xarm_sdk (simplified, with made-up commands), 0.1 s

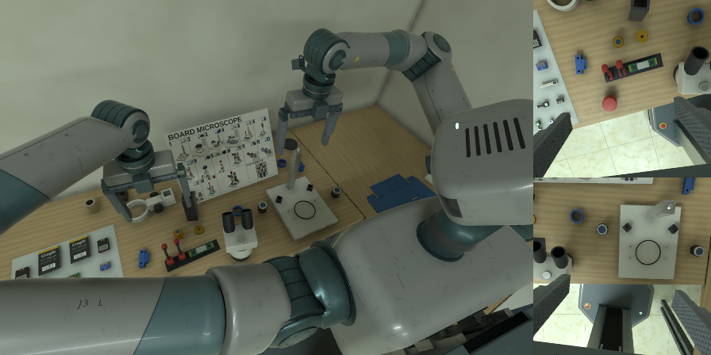R 443 19 413, 0 0 -100, 0 -100 0, 128. L 394 422 349, 0 0 -100, 0 -100 0, 128. Base. Camera -10 336 909, 58 -28 -77, -35 -93 8
right.set_servo_cartesian([443.1, 18.7, 413.2, 179.9, 0.2, -0.1])
right.set_gripper_position(850)
left.set_servo_cartesian([394.1, 422.4, 348.8, 179.8, 0.1, 0.1])
left.set_gripper_position(850)
base.move(0.0, 0.0, 0.0)

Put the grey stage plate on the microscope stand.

right.set_servo_cartesian([442.1, 18.5, 413.6, 180.0, 0.0, -0.1])
left.set_servo_cartesian([393.1, 422.3, 349.2, 180.0, 0.1, 0.1])
base.move(28.1, -10.8, 3.9)
